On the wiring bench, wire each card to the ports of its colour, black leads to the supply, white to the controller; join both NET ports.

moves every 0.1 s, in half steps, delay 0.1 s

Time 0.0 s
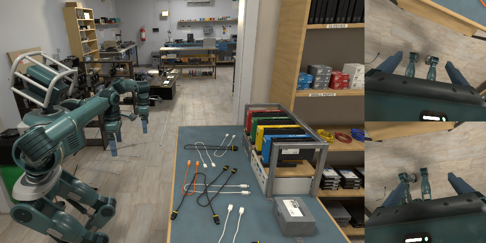C523 R430621467499600500509500400110e395579402 L450628534500600499509500400110e408586595

hold
R500496500 L500496500
R500488500e500488500 L500488500e500488500
R500478500e500476500 L500478500e500476500
R500468500e500466500 L500468500e500468500
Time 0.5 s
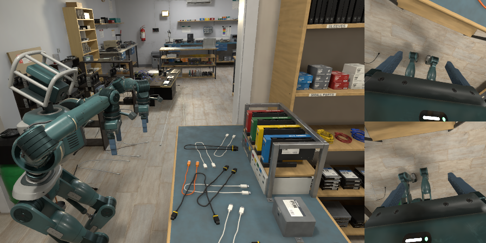C523 R430619467499600500509500400110e394578402 L450625534500600499509499400110e408585595

R500460500e500462500 L500460500e500462500
R500450500e500458500 L500452500e498456499
R500452500e500458500 L500452500e498456499
R500456500e500458500 L500456500e500458500
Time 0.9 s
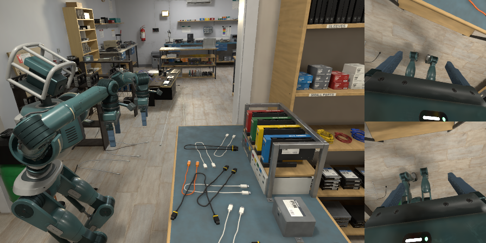C523 R430611467499600500509500400110e394570403 L450617534500600499509499400110e408576595

R500460500e500458500 L500458500e500458500
R500460500e500458500 L500460500e500460500
R500460500e500460500 L500460500e500460500
R500462500e500460500 L500460500e500460500
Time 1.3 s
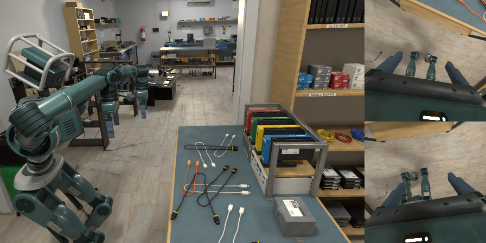C523 R430600467499600500509500400110e394560403 L450606534500600499509499400110e408567595

R500462500e500460500 L500460500e500460500
R500458500e500460500 L500460500e500460500
R500460500e500462500 L500462500e500460500
R500464500e500462500 L500462500e500462500
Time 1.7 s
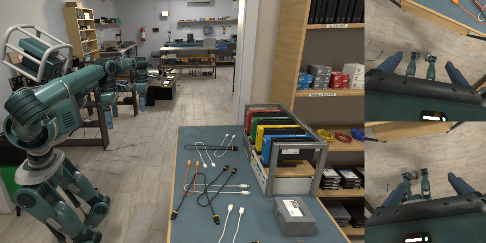C523 R430591467499600500509500400110e394551403 L450597534500600499509499400110e408558595

R500464500e500462500 L500462500e500462500
R500462500e500462500 L500462500e500462500
R500460500e500462500 L500462500e500462500
R500462500e500462500 L500462500e500462500
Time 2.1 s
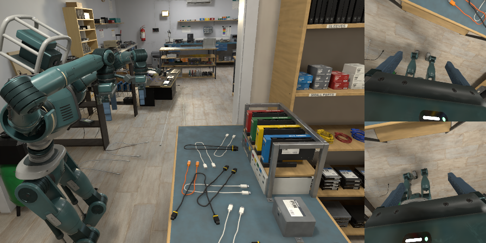C523 R430582467499600500509500400110e394543403 L450589534500600499509499400110e408549595

R500464500e500462500 L500462500e500462500
R500464500e500462500 L500464500e500462500
R500466500e501464498 L500468500e502464501
R500474500e500466497 L500476500e502468504
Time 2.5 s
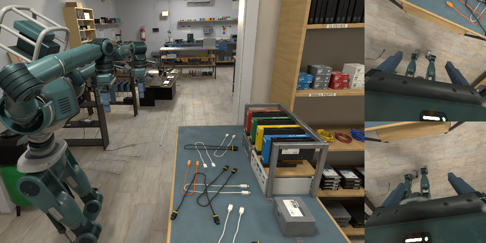C523 R430574467499600500509500400110e394534403 L450580534500600499509499400110e408541595

R500486500e500478497 L500486500e500480503
hold
hold
L500498500
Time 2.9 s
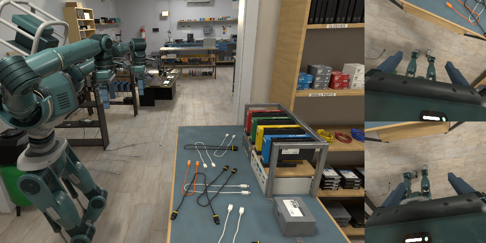C523 R429572467499600500509500400110e395529402 L450578534500600500509500400110e408536595

hold
hold
B502500502
B509498509
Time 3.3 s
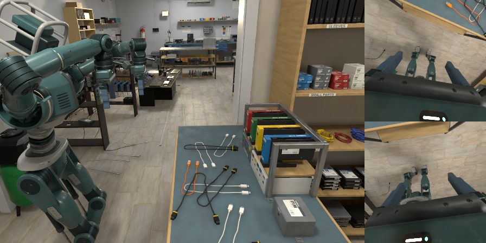C523 R430572467499600500509500400110e394529402 L450578534500600499509499400110e408536595

B520496520
B532494532
B542492543
B550491551
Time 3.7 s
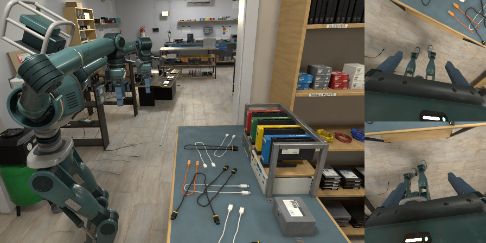C523 R440571472499600500515500401110e409529405 L456577540500600500514500401110e411536599

B556491557
B560491561
B563491564
B561490563
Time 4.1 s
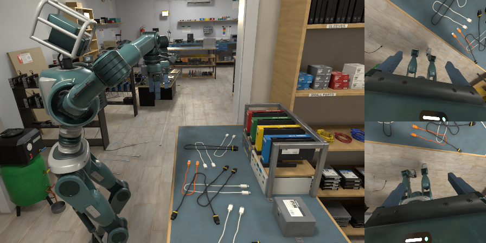C523 R474572493499600500534500406110e451529419 L477578562500600499534499406110e420536610

B558491560
B552492554
B545492546
B535493536
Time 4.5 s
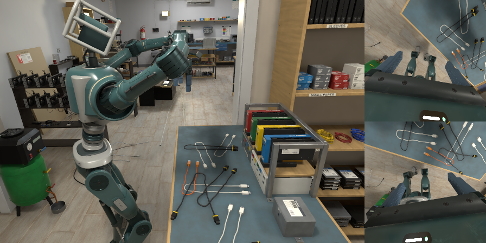C523 R498572514499600499549500413110e492529441 L490578584500600499548499413110e426536623

B526495526
B514498514
hold
hold
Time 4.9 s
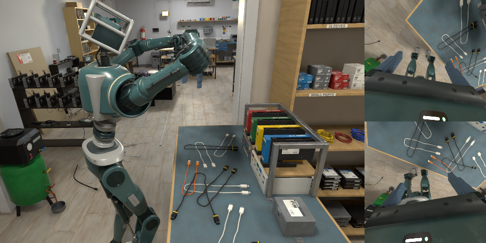C523 R510572528499600499556500417110e510529454 L496578596500600499556499417110e429536629

hold
hold
hold
hold
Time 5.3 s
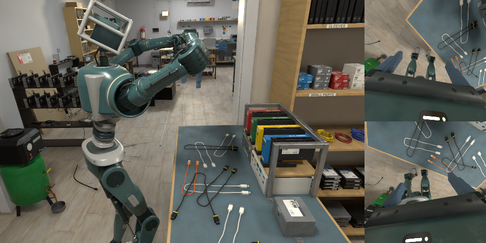C523 R509572527499600499556500417110e510529453 L495578595500600499556499417110e428536629

hold
hold
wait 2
R496502505503502503500
R489504509506506508500
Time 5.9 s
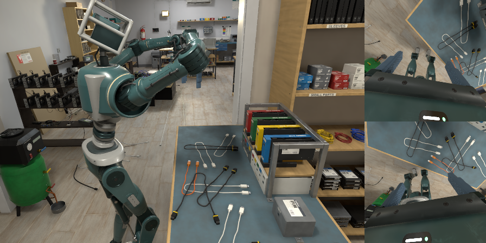C523 R509571527499600499556500417110e510529453 L495578595500600499556499417110e429536629

R481506516511512515500
R475508523516516519500
R468506531519522527500
R462502536523528535500
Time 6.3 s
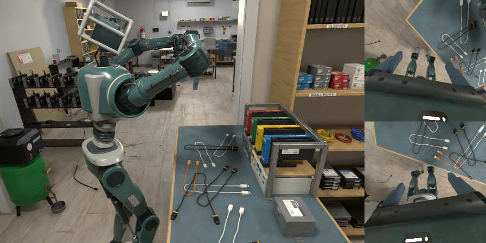C523 R506572530492599506550510414110e511532452 L495578595500600499556499417110e429536629

R458496540525534542500
R454486545524540549500e511538483
R456474549525546558500e511544481
R462462551524552568500e507544477
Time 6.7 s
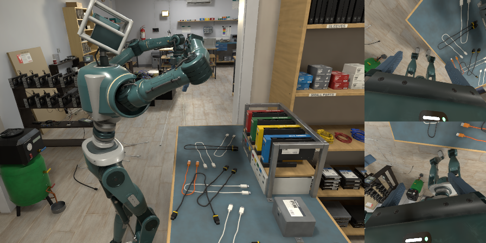C523 R496572540465589531516538409110e513538449 L495578595500600499556499417110e429536629

R471446549521556578500e503546471
R487432546517558585500e500546469
R508424541515560594500e496546468
R531418534510562603500e491546464
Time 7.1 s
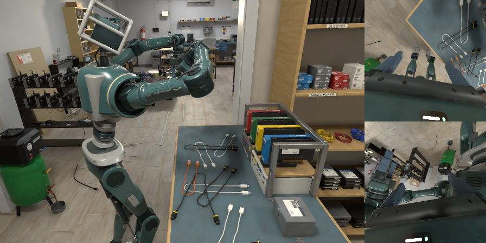C523 R490560551443554562454542422110e514548444 L495578595500600499556499417110e429536629

R557418525506560613500e489546464
R585424512506558620500e484548460
R612436498506558626500e478544458
R631458482506556629500e474538460
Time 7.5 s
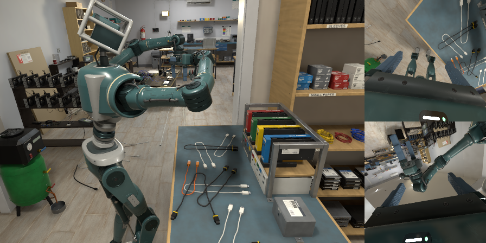C523 R502543557456504590411481458110e511558435 L495578595500600499556499417110e429536629

R645484466508552633500e470534458
R655512448512552634500e467528459
R652540432515552631500
R641566418519552629500
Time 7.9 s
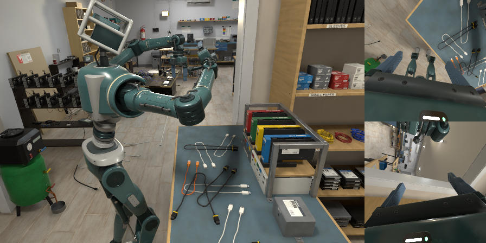C523 R534539549509479597460410484110e504565426 L495578595500600499556499417110e429536629

R626590405522554626500
R606606393524556620500
R579616386523558612500
R553626382524562604500
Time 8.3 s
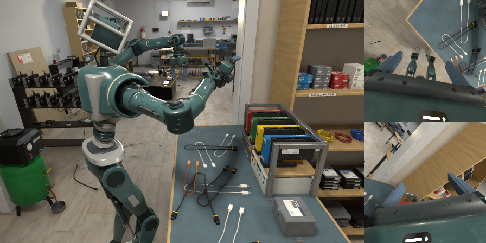C523 R561558529560501580543415469110e495568418 L495578595500600499556499417110e429536629

R526626383523564596500
R502620386518562586500
R481610389515562578500e463482482
R466596398511562570500e469476484
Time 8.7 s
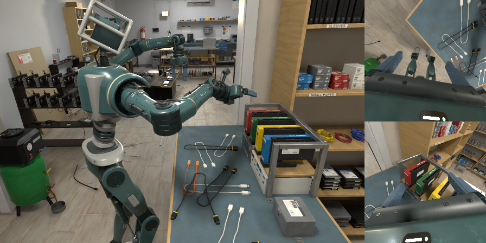C523 R568585502576543549564467430110e486566412 L495578595500600499556499417110e429536629

R456582407506558560500e473478488
R449566418504552551500e475482489
R447554426502548544500e478484492
R449542436500544537500e483480496
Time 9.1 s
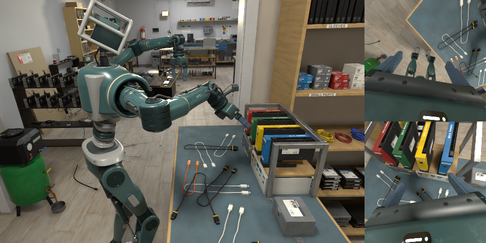C523 R558604481563575521534497406110e479561409 L495578595500600499556499417110e429536629

R453532450497536531500
R461522462498528524500
R471516470499522517500
R478510479498514512500
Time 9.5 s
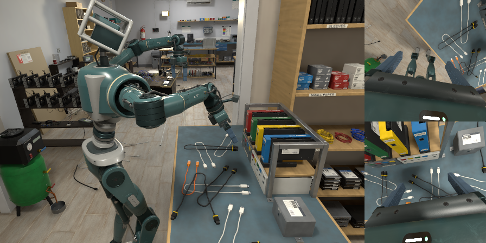C523 R548611469547588504506501400110e476558408 L495578595500600499556499417110e429536629

R489504491498506506500
R497500497499502502500
hold
R502500501
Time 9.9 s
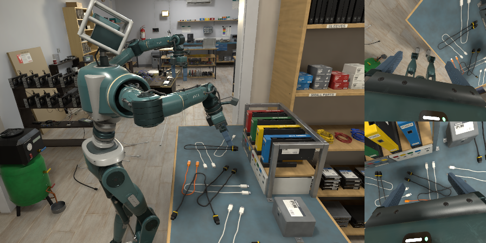C523 R545612466542591499499500400110e475557408 L495578595500600499556499417110e429536629

hold
R503506500500500500460 L501496498498502499500
R506516500500500500460 L501488496498506496500
R513540500500502497460 L504476493495512493500
R524578499500504494460 L506464490493520489500
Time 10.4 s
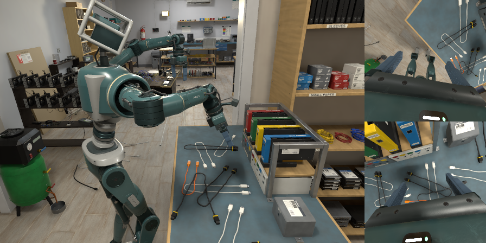C523 R545614466542591499499500400096e476557408 L495576595501600499554498416110e428536629

R534608500500504494460 L509460487490524487500
R538618498498504493460 L507462485489526485500
R540618500498506490460 L507464485488526487500
R543616499499506492464 L504464485488526487500
